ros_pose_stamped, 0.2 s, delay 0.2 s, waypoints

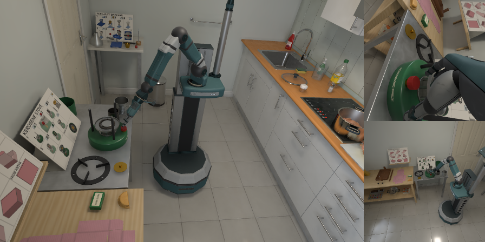R 366 -480 130, -19 -35 -92, 87 -49 0, 61, tips 15 -5 124, 15 99 126, 7 43 75. Base. Camera 1567 -424 1070, -77 18 -61, 15 98 10
pose: {position: {x: 0.3663, y: -0.4804, z: 0.1298}, orientation: {x: 0.844, y: 0.497, z: -0.174, w: 0.104}}
gripper: {position: 0.0615}
thumb: {thumb_x: 0.0149, thumb_y: -0.0051, thumb_z: 0.1243}
index: {index_x: 0.0147, index_y: 0.0993, index_z: 0.1256}
middle: {middle_x: 0.0066, middle_y: 0.0435, middle_z: 0.0745}
base: {forward: 0.0000, left: 0.0000, turn_left: 0.000}

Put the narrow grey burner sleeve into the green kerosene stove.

pose: {position: {x: 0.2761, y: -0.4663, z: 0.1364}, orientation: {x: 0.927, y: 0.355, z: -0.111, w: 0.043}}
gripper: {position: 0.0621}
thumb: {thumb_x: 0.0151, thumb_y: -0.0060, thumb_z: 0.1243}
index: {index_x: 0.0148, index_y: 0.0995, index_z: 0.1256}
middle: {middle_x: 0.0066, middle_y: 0.0435, middle_z: 0.0738}
base: {forward: -0.0001, left: 0.0000, turn_left: -0.001}
